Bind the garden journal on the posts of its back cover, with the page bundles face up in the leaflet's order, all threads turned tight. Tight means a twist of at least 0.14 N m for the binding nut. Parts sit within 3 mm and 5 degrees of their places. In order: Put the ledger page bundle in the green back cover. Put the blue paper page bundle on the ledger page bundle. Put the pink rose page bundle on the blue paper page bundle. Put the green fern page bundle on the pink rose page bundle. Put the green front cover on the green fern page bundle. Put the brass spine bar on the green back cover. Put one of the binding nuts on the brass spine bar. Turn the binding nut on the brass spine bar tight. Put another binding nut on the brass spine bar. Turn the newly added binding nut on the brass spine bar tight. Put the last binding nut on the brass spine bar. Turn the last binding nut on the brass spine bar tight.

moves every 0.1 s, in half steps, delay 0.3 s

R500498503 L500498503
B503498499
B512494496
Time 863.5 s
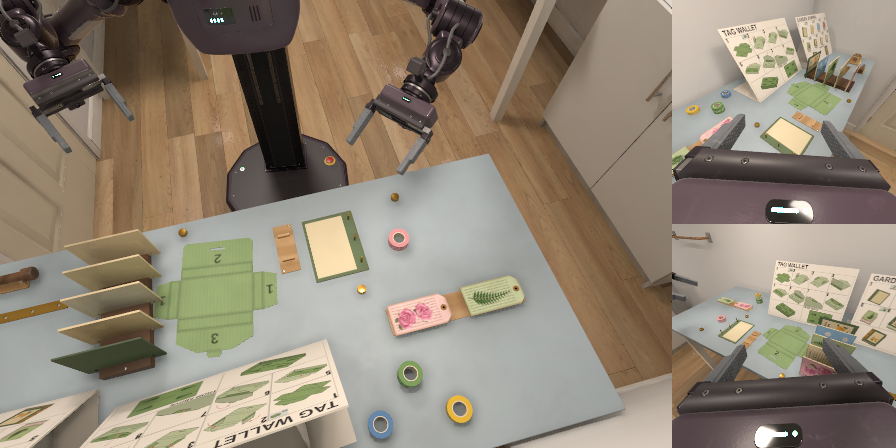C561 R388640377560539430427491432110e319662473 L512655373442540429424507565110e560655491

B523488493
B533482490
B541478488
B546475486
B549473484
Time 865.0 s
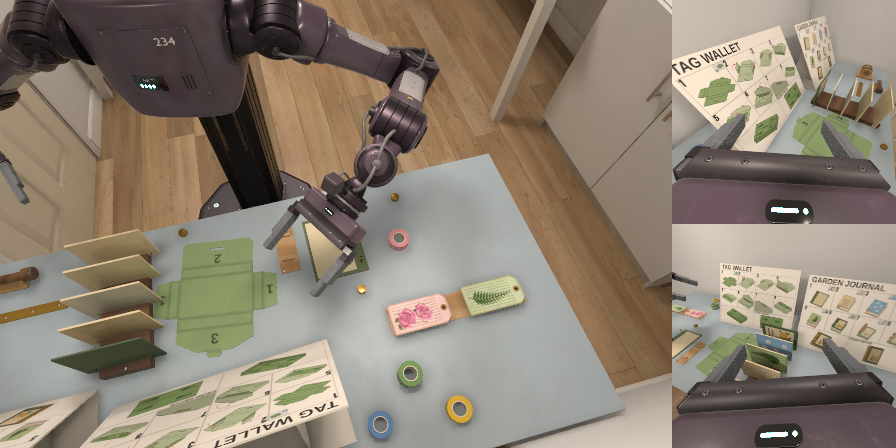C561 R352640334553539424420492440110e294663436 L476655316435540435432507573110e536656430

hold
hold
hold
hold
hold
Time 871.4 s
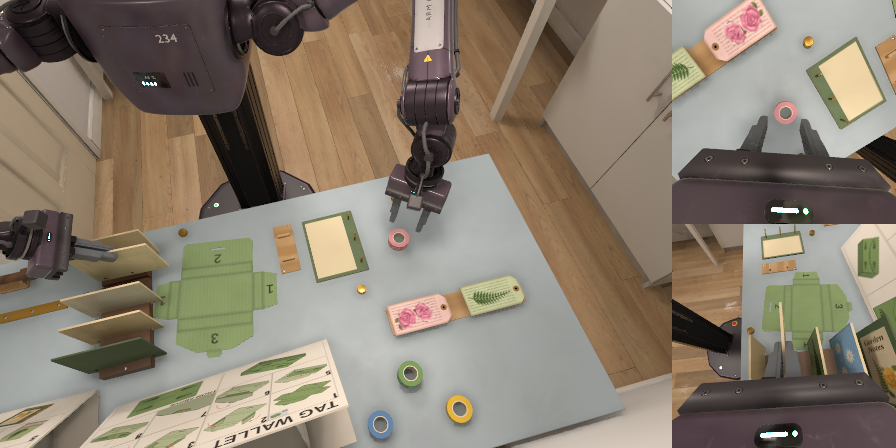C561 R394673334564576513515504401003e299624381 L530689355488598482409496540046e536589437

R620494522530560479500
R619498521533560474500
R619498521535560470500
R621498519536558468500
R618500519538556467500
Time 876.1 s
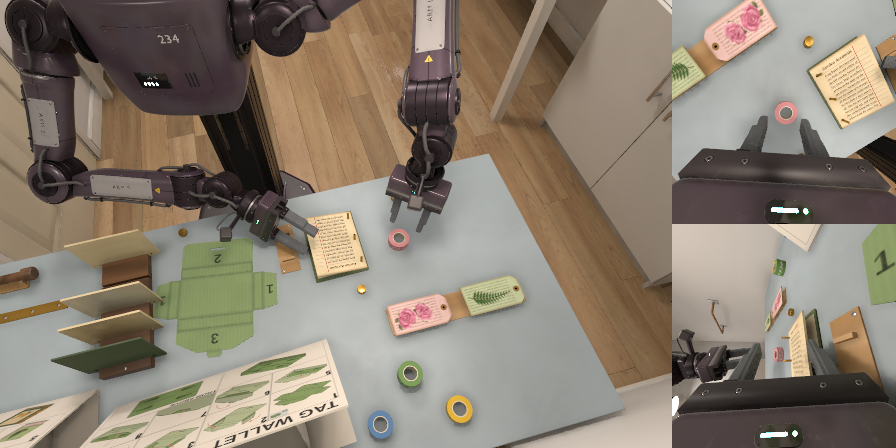C561 R478694347585530456462592488065e341676379 L530689355488598482409496540046e536589437

R405454458457454545500
R394466452456446547500
R390474450456442544500e439386476
R388478451456438541500e451394487
R387478450458432537500e464404495
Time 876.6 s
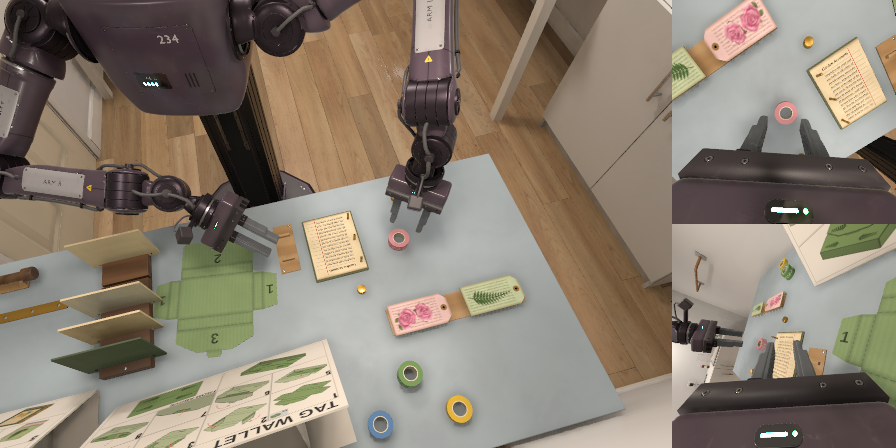C561 R457682338584548474446563444026e323652369 L530689355488598482409496540046e536589437

R387478450461430531500
R386478448463430527500
R386478448466430522500
R386476448470434518500
R386476448476442513500
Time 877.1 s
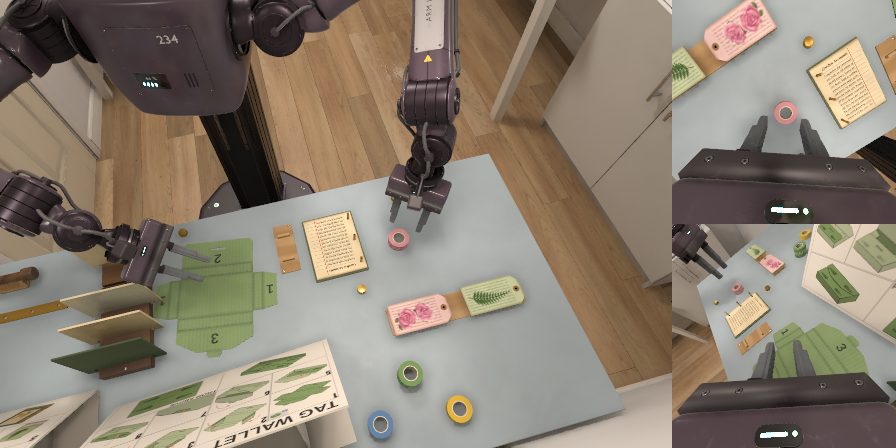C561 R429677325574567498477522405026e314631368 L530689355488598482409496540046e536589437

R389480446485462508500
R394486446494484502500
R416498459
R442506471
R471506485
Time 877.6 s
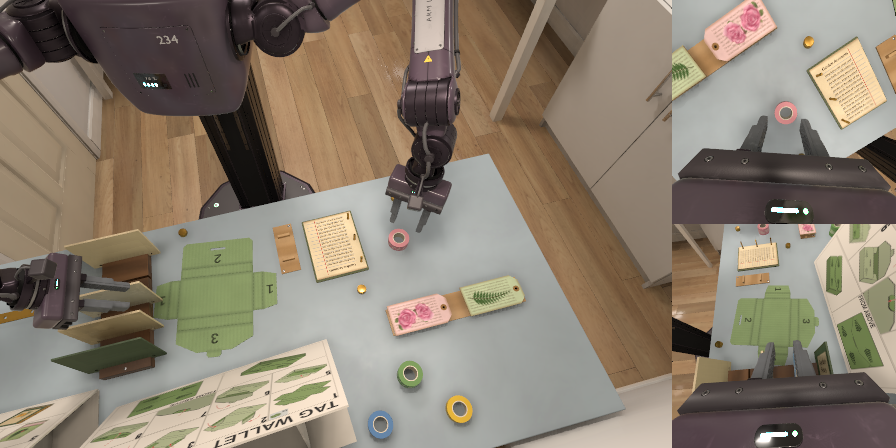C561 R395671308562577516524500403026e317610366 L530689355488598482409496540046e536589437

hold
R498500504
hold
R497500503
hold
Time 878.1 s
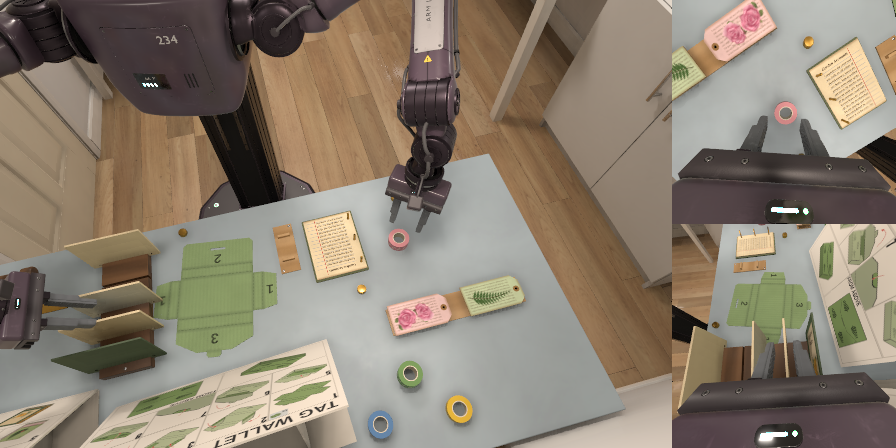C561 R388672304562577516524500403026e318609366 L530689355488598482409496540046e536589437

hold
hold
R498518501
R498536501
R498544501
R497542500
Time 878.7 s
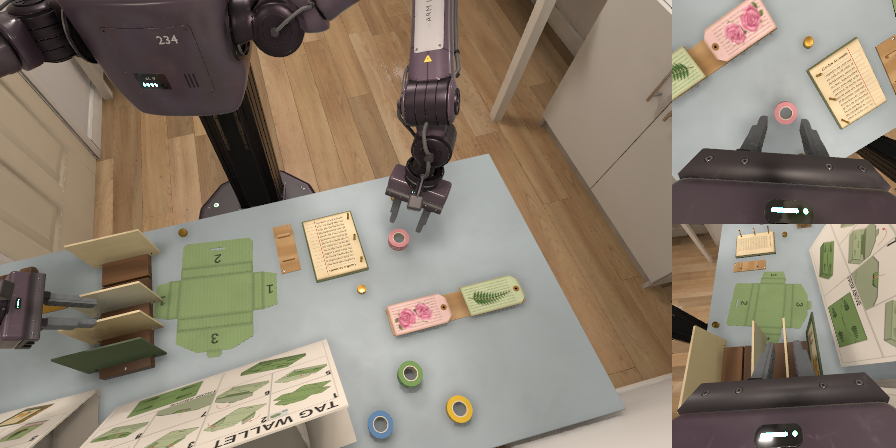C561 R388674304562577516524500403026e318610365 L530689355488598482409496540046e536589437

R498532501
R498522504498500501474
R497510503
hold
hold
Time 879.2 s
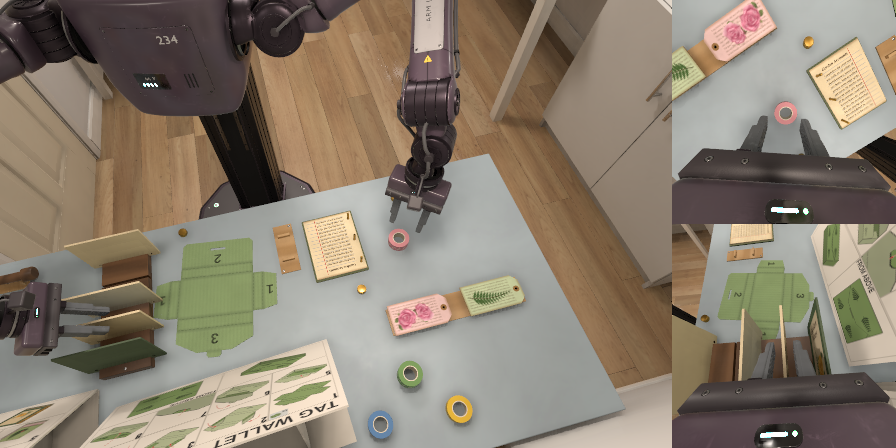C561 R388684303562577516524500403026e319614364 L530689355488598482409496540046e536589437

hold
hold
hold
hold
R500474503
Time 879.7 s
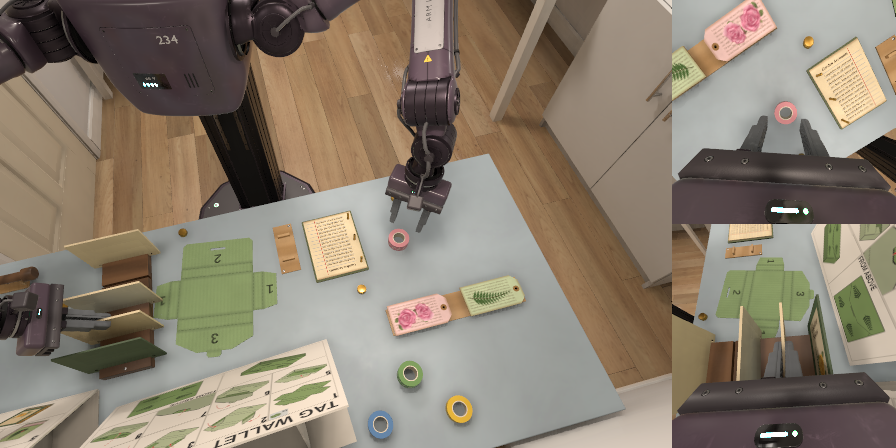C561 R388685303562577516524500403003e319615364 L530689355488598482409496540046e536589437

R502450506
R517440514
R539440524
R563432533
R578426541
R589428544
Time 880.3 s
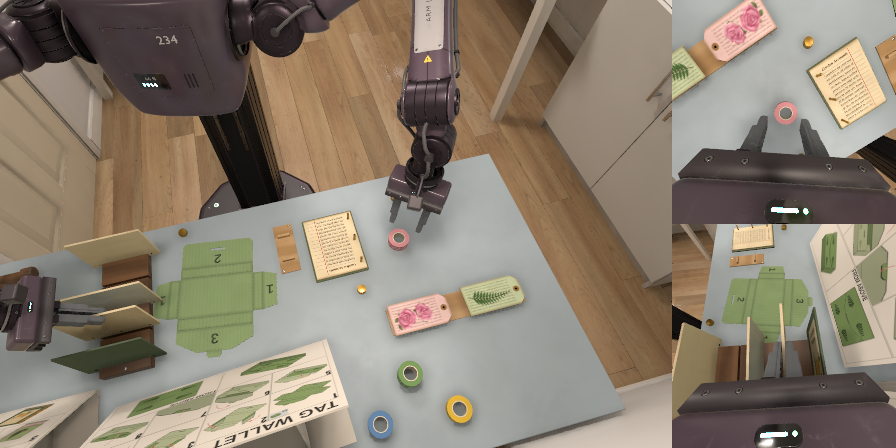C561 R391674305562577515524500403004e318610366 L530689355488598482409496540046e536589437

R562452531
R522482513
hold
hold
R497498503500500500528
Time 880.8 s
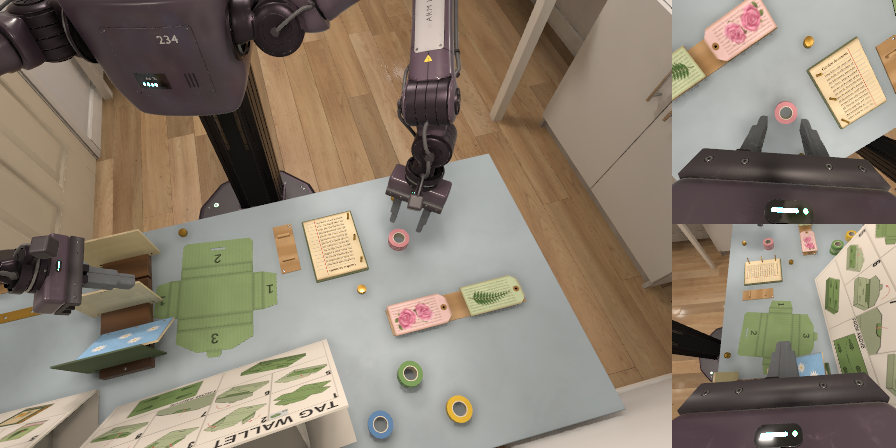C561 R409659314561578515524500403000e321606365 L530689355488598482409496540046e536589437

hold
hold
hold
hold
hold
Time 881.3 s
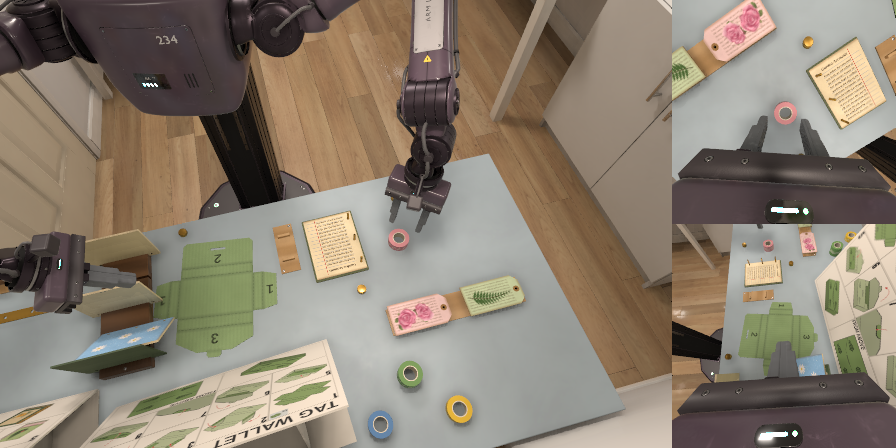C561 R410658314561578516524500403000e321606365 L530689355488598482409496540046e536589437

hold
hold
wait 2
R483486502492504499500 L486474499498498513482
R466470501484506500500 L471452494497496527500
R452458500477510498500 L448442492496498538500
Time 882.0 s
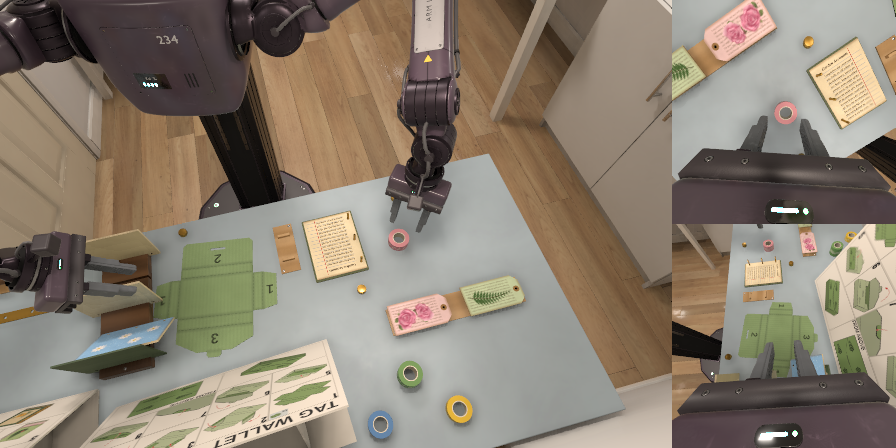C561 R410658314561577516524500403028e321606365 L530689355488598482409496540046e536589437

R448458498475512498500 L426444491494500548500
R452472500479510500500 L409460490492502552500
R465488499484506500500 L402480488492504552500
R480500499 L397496479488506550500
L393502472484508549500
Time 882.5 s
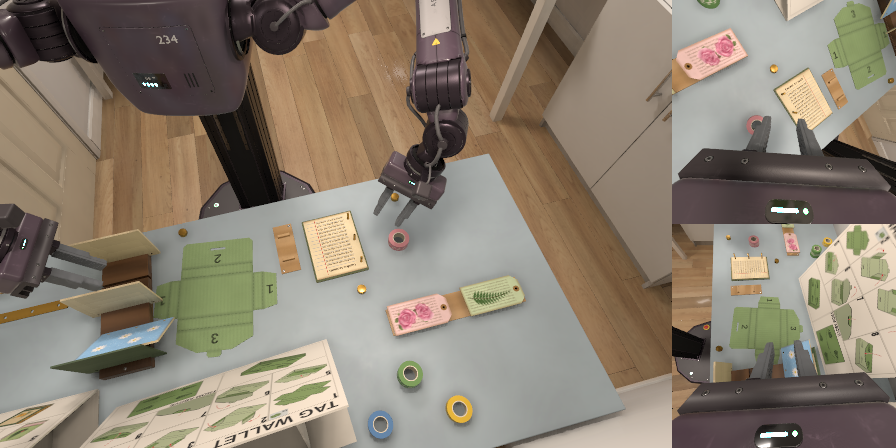C561 R399650313562578496516482403028e309605373 L517677353458588477414469540030e536590442

R498500501500500500500 L389502461481510548500
L387500453480514547500
L389502446480516541500
L392504440479516534500
L394506436481518527500
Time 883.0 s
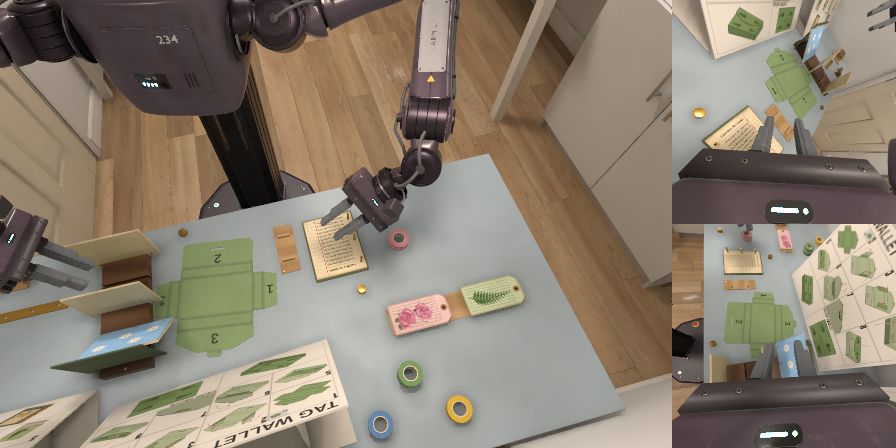C561 R396649312562578491515478404028e305606377 L484676343418551474444438554028e542608436

L398506435483520523500
L401506435485522516500
L401508435488522508500e455578385
L401514435494522500500e442552376
L402518437499520487500
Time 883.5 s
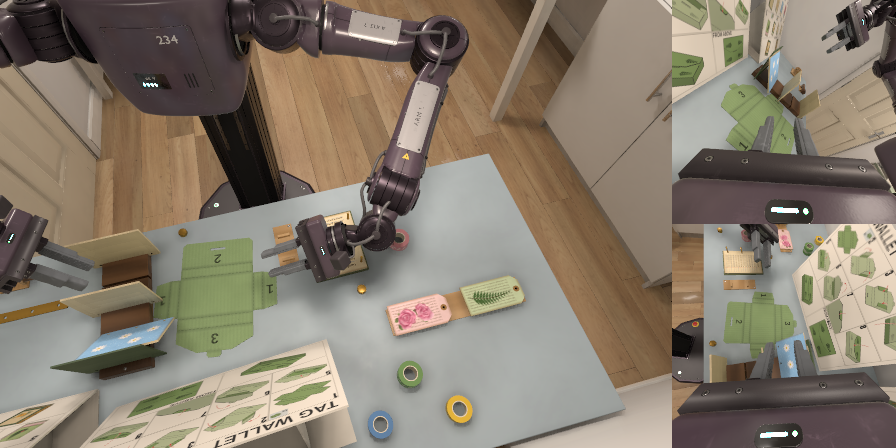C561 R396650312562578491515478404028e305606377 L456678325404524485473437573028e541635411

L402522442504520478500
R498498504 L404528448506522471500
L412532457506522468500
L426534469506518471500
L448532489503510482500
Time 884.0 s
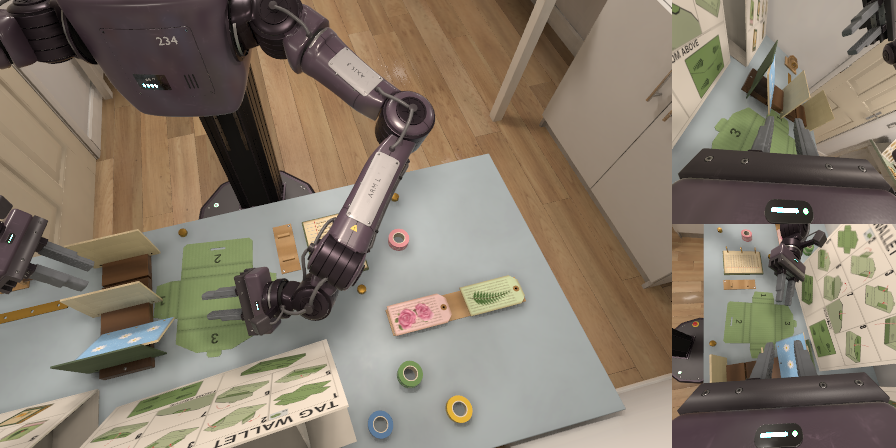C561 R396650312562578491515478404028e305606377 L431683308406533504482439577028e526641383

L470526502501504492500
L490514506
hold
L501500502
hold
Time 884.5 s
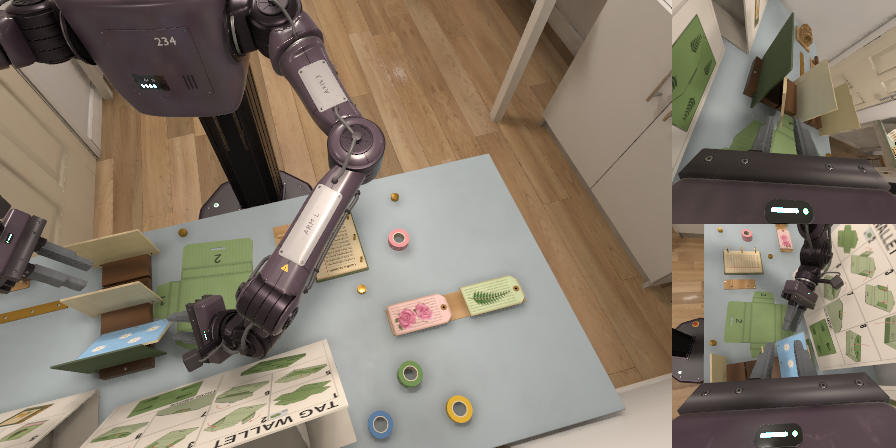C561 R395650313562578491515478404028e305606377 L416692303415549517480439577028e504636363

hold
hold
hold
hold
hold
L501498504
